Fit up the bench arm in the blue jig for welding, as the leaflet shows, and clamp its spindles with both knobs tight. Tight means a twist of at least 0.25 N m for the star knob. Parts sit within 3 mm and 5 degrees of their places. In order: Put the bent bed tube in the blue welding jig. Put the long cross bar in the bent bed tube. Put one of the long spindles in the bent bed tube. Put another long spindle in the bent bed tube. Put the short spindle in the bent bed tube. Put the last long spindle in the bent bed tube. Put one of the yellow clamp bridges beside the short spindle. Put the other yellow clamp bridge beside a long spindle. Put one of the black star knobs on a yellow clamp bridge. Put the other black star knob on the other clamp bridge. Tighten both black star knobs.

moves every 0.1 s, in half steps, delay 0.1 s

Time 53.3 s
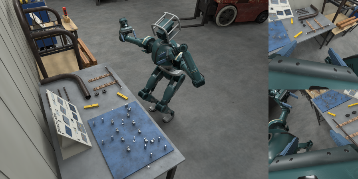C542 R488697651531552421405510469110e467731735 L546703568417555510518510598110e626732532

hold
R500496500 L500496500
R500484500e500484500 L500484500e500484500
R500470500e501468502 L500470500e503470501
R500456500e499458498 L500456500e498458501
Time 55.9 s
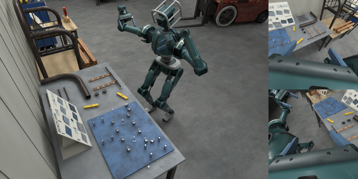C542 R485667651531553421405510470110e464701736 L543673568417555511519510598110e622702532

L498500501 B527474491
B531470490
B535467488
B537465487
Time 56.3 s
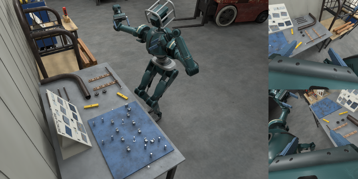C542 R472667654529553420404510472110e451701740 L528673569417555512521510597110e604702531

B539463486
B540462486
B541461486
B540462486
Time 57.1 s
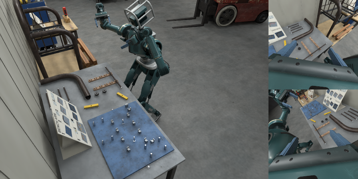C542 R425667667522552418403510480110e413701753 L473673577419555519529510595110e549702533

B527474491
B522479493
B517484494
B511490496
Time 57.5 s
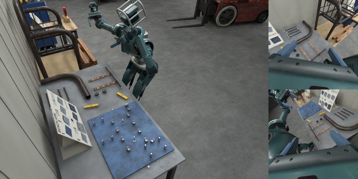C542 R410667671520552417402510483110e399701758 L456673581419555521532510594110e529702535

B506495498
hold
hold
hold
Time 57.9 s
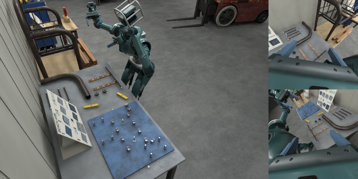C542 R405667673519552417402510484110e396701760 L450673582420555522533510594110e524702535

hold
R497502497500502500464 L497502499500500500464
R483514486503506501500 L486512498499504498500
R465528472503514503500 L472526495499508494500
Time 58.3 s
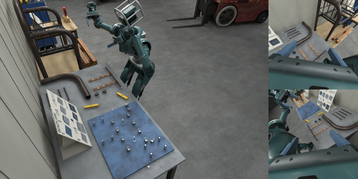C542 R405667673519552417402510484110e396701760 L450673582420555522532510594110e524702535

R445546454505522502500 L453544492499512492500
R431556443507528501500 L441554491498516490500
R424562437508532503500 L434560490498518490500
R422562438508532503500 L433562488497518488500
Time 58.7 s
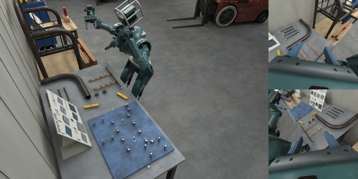C542 R394675664507556417400510499074e394703757 L442681581425560528541509591074e519706535

R422562438508534503500 L434564490497516488500
R422562438507534501500 L434562490495516489500
R422562438507534501500 L433562488495518489500
R422562438509532500500 L433564488495518489500
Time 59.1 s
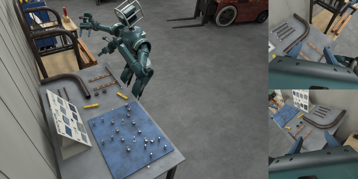C542 R378689651487561422403508522074e389706750 L428694579434566536553507585074e509712536

R422562438509532500500 L433564488495518489500
R422562438509534500500 L433562488496516491500
R423562440507534501500 L435560487494516492500
R423562440506534499500 L435562487493518490500
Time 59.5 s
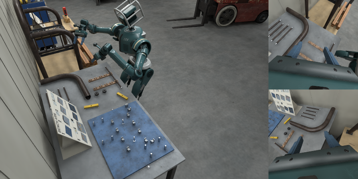C542 R362702638470566431411506545074e383709737 L414707576445572542564505577074e499717538

R423562440508534499500 L435562487493518490500
R423562440508534499500 L433562488493518490500
R425562439507534497500 L433562486492516492500
R426562441507534497500 L435562487492518492500
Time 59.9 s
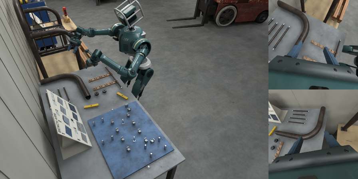C542 R346715625456570444424504565074e379712722 L400721574457578545574502567074e486719543

R426562441507534497500 L437564486491518491500
R427564443507534497500 L440566487490520491500
R431566448507536495500 L444570488490520491500
R434568450507538495500 L449574488490518491500
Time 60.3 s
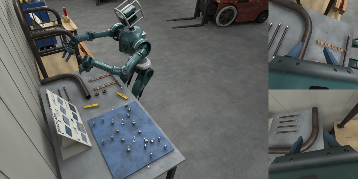C542 R331728613447575460441502581074e378714703 L387734571469583546583501556074e473717550

R443572455505532496500 L456574489493512494500
R452574460504522498500 L464570492
R465574472502512499500 L473562494
R478568479 L483552497
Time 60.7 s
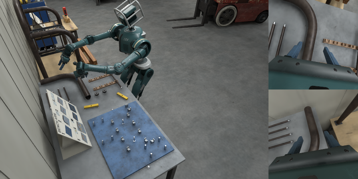C542 R318743604442578475461500592074e382715684 L378750569477586545588499547074e463716558

R486554489 L491538500
R493538494 L497526499
R499520498 L499514498
hold
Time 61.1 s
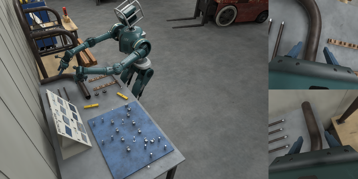C542 R315755601442578477463500593074e385718678 L375759569476586544588500548074e461719561

hold
hold
hold
R495520502498500501500 L501520502
R491542504 L501538502498500501500
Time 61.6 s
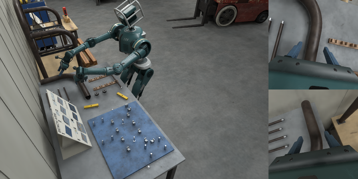C542 R315756601442578477463500593074e385718678 L375759568476586544588500548074e461719561

R492556506 L501552502
R496552502 L500548500
R498546501 L500542500
R500536500 L500532500
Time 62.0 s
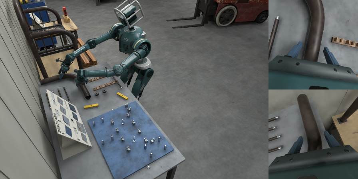C542 R314764602442578476463500593074e386722678 L375767569476587544588500548074e462723562

R500520500 L498516501
hold
L500500500
R502498499499500498460 L502500499500500500460
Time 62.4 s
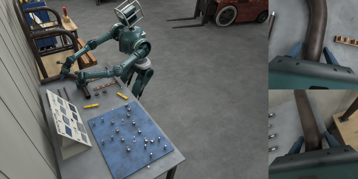C542 R314771602442578476463500593074e387724677 L375772569476587544588500548074e461725563

R500498500499500498460 L500500500500500500460
R500498500500500500460 L500500500500500500460
R500500500500500500460 L500500500500500500460
R500502500500500500460 L500500500500500500460
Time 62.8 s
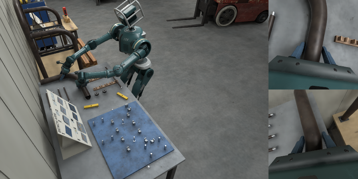C542 R314770602442578476463501593056e387724677 L375772569476587544588500548056e462725563

R498502501500500500490 L500500500500500500490
R498502501500498500490 L500500500500500500490
R498502501500498500490 L500500500500500500490
hold
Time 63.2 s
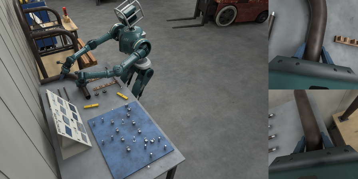C542 R314770601442578477464501593051e388724677 L375772569476587544588500547051e461725563

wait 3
R498488501 L500488500
R498474501 L500474500
R498454501 L500452500
R500436500498496501500 L503436501498498501500
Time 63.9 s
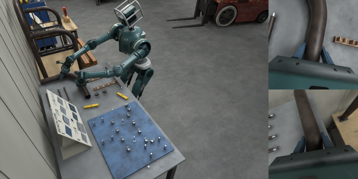C542 R314770602442578477464500593051e387724677 L375771569477587544588499548051e462724562

R500430500497488503500 L510432517499490503500
R502434499499478503500 L520436535499482503500
R504454498498470501500 L527454551501474502500e545528469
R505472498498468501500 L529474561501470502500
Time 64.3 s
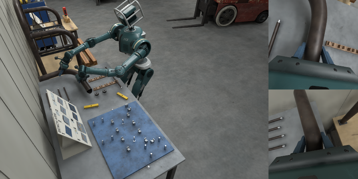C542 R314757602444578472456501590051e385720680 L378759575473587541583500555051e466723558

R507488497498466501500 L529490566501468502500
R509490496498466501500 L527492565500468500500
R511490495498466501500 L525490566500468500500
R513490494498466501500 L522490565501468502500
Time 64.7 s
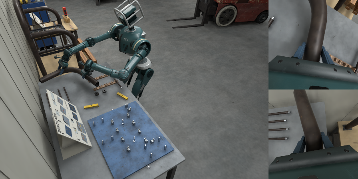C542 R315756601451578461439501579051e383720685 L383758587465587535571500571051e473730554

R515490495498466501500 L520492565501468502500
R517490495498466501500 L518492564501468502500
R520490496498466501500 L516492565500468500500
R524490494498466501500 L516492565500468500500
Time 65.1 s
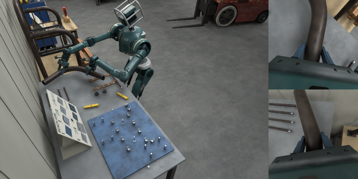C542 R317756600461578451423501563051e382721688 L387758602458587527553500585051e474733555

R525492493500466500500 L513492564500468500500
R528490494500466500500 L511492565498468501500
R531490495498466501500 L509492564498468501500
R531490495498466501500 L506492563499468503500
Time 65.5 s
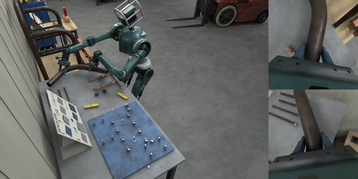C542 R323756598475578443409501542051e382721689 L390758617453587515530500595051e469735561

R533490496498466501500 L503492562501468502500
R536492497498466501500 L503494560500468500500e459510560
R540492497500466500500 L503494560500468500500e459502560
R543490498500466500500 L501492561498468501500e455478551
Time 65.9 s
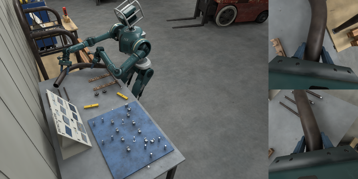C542 R330756597488578439402501520051e382722690 L391758631451587504508500600051e461737571

R544490500499466498500 L500492559498468501500e451458543
R545494502499466498500 L497494556498468501500e451448543
R545502502499466498500 L496504554500468500500e457450545
R545512502500468500500 L496514550499470503500e462454547
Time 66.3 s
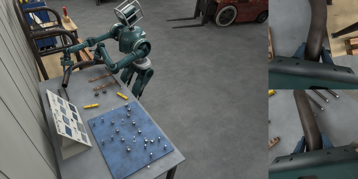C542 R337756597501578437400501500051e382723691 L391758642451587494488500599051e452731581

R532532503500478500500 L498534534498480501500e474462531
R518548505499488498500 L498548516498490501500e489486516
R507546501499494498500 L499546503500496500500e500504504
R505534502 L500534500e503510501
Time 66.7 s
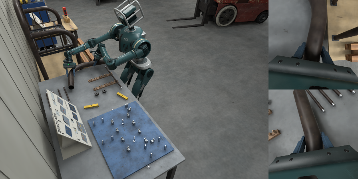C542 R344765597510578438401501486051e383727691 L390767649453587487474500596051e446725588

R503522501 L499522498
R503518503 L501518497
R503506501 L499508498498498501500
hold
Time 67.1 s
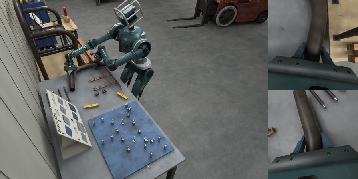C542 R344770597510577437401501485051e385730691 L390772649452587487473500596051e447727588

hold
R503508501502496499523 L499508498500498500523
hold
hold
hold
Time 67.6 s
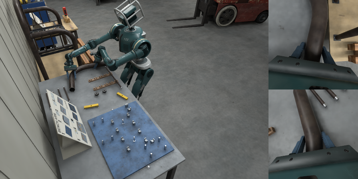C542 R344771597510578438401501484061e385730690 L390773649453587487473500596063e447728588

hold
hold
R500498500 L500494500
R500486500 L500472500
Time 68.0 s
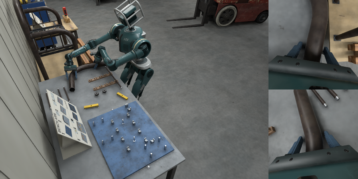C542 R344771597511578438401501484074e385730690 L390773649453587486473500596074e447728588

R500470500 L500448500
R500458500 L499430498
R500454500 L499426492500502500500
R501452502 L495442463498508501500
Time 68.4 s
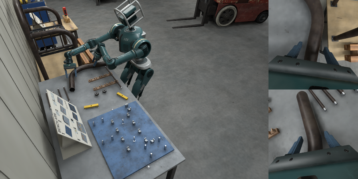C542 R344764597511578438401501484074e384728690 L390762649452587487473500596074e446723588

R503454501 L491464430498514501500
R508460503500504500500 L486482405501518502500
R515466509500508500500 L483494394501522502500
R522478514500514500500 L483498392501524502500
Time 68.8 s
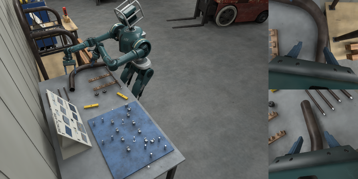C542 R345755598510578438401501485074e382724692 L388755634450586492483500599074e450719576

R528490518502520499500 L483500392499522503500
R533496520502522499500 L484500391499522503500
R537498523500524500500 L484500391500522500500
R539502524500524500500 L484500391500522500500
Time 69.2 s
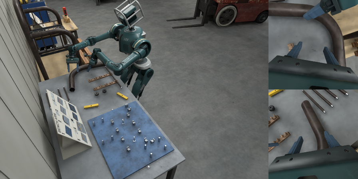C542 R350753601502578438400501498074e381726701 L385755614449586499498500600074e463718559

R539502524502524499500 L484500391501522502500
R537500523502524499500 L484500391499522503500
R537500523502524499500 L485500393499522503500
R537502525502522499500 L485500393501524502500
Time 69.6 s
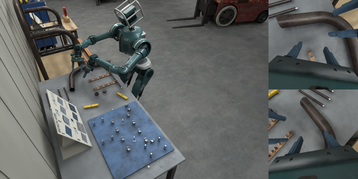C542 R359753607489579440402500518074e381728710 L381755588448585508516500599074e474718549

R537502525502522499500 L486500390501524502500
R537500525502524499500 L484500391499522503500
R537500525502524499500 L485500393499522503500
R534500522502522499500 L486500395501522502500
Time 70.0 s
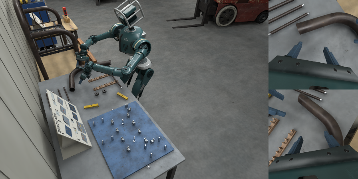C542 R367753612479580443406500534074e382729715 L378755565450585517532500595074e480717546

R529500520502518499500 L488500398501522502500
R524500515502514499500 L488502413499520503500
R518502512502512499500 L492500432498514501500
R512502508502508499500 L493500455498510501500
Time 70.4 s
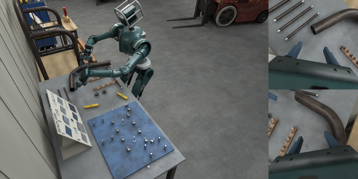C542 R372753616473580447411500545074e383730717 L376755547451584525544499590074e476716548

R509502505 L497500473
R505500502500502500500 L499500487
L500500496500500500500
R500500500 L500500500
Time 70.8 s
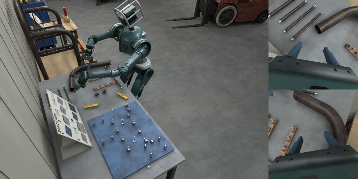C542 R374754617471581449413500549074e383730717 L375755540452584526548500588074e472714550

hold
hold
B499502497
B499506491
B498511483
